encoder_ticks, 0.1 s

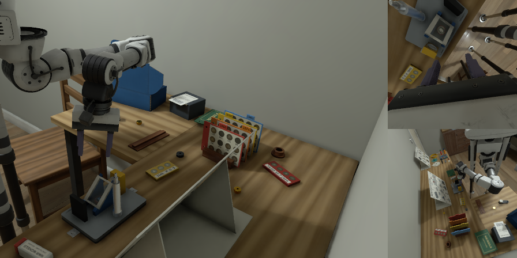R joints -16 93 77 144 73 90 -25, 372 -236 143, -12 -1 -99, -96 24 11, 58. Torso joints 617. Base. Camera 271 -954 606, 42 77 -48, 89 -44 9
1864,3109,2925,3685,2875,3076,1765,58,617,0,0,2048

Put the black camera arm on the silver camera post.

1755,3144,2892,3697,2812,3093,1630,58,618,0,0,2048
